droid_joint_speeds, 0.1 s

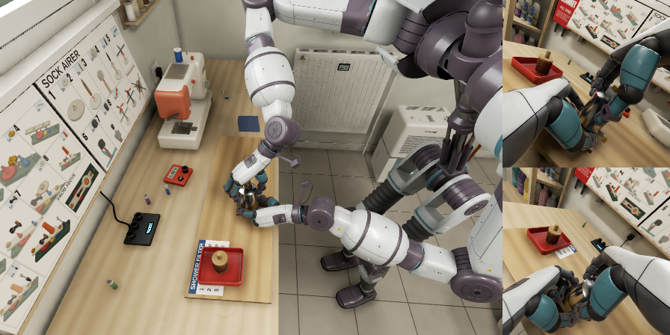R joints 115 40 -128 127 -152 64 -76, 573 -88 103, 0 -1 -100, 99 12 -1, 56, tips 22 18 153, 30 94 155, 6 94 155. L joints 13 14 -33 115 -12 -34 93, 564 -88 41, 37 -81 -46, -91 -41 -1, 32, tips 21 -24 153, 21 -96 154, 9 -56 78. Torso joints 498. Camera 701 465 850, -17 -66 -74, -97 23 1

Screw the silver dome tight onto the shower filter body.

[0.00, 0.01, 0.00, 0.01, -0.01, 0.00, 0.00, 0.56, 0.000, 0.000, 0.000, 0.000, -0.016, 0.000, 0.000, -0.017, 0.000, -0.01, 0.00, 0.00, 0.00, -0.01, 0.00, 0.00, 0.85, 0.000, 0.000, 0.000, 0.000, 0.000, 0.000, 0.000, 0.000, 0.000, 0.001]
